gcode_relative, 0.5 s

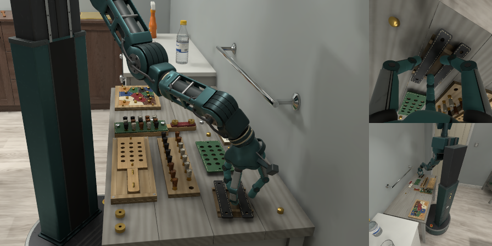R 624 -118 30, 0 -1 -100, -86 -52 0, 47, tips 0 -31 153, 28 16 153, -28 16 153. Base. Camera 821 -853 576, -40 81 -43, 89 46 5

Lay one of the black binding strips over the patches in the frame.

G91 G1 X0.3 Y0.1 Z-9.3 A0.0 B0.0 C0.0 S23.4
M100 (thumb) 0.0 2.7 0.2
M100 (index) -7.0 -3.7 -0.3
M100 (middle) 4.5 -2.8 -0.3
